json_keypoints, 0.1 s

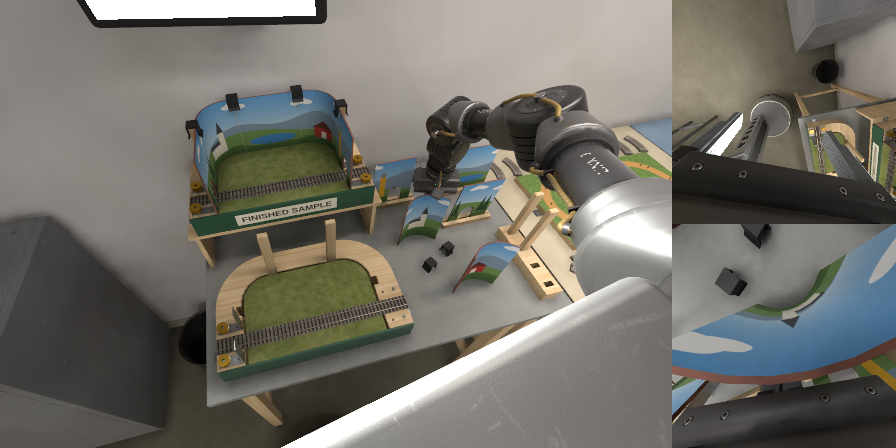R 578 -507 76, 0 1 -100, 42 91 1, 1. L 331 400 498, 0 -1 -100, 82 -57 0, 110. Base. Head -23 52. Camera 120 -30 767, 57 -24 -79, -39 -92 0
{"right": {"points": [577.6, -507.6, 195.8, 573.8, -516.1, 75.7, 582.6, -497.0, 75.9]}, "left": {"points": [330.9, 400.7, 617.5, 384.2, 362.9, 497.8, 277.6, 437.3, 497.3]}, "base": [0.0, 0.0, 0.000], "head": [-0.403, 0.907]}

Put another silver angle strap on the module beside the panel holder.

{"right": {"points": [577.3, -508.4, 219.7, 573.7, -516.5, 99.6, 582.2, -498.4, 99.8]}, "left": {"points": [330.5, 400.8, 617.6, 384.0, 362.9, 497.9, 277.4, 437.4, 497.3]}, "head": [-0.401, 0.907]}
